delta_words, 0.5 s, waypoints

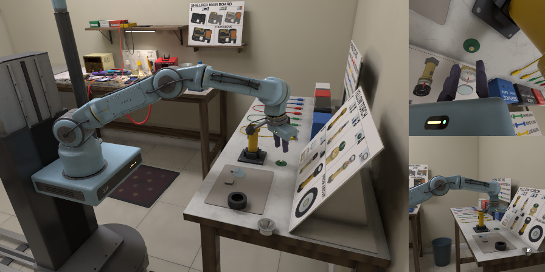R 233 460 862, 16 98 8, -41 0 91, 31. Base. Camera 533, -2 44 90, 100 4 0

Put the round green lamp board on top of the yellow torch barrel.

R right 2 down 25 near 1 tipnear 1 ccw 3 tipleft 2 B500500500
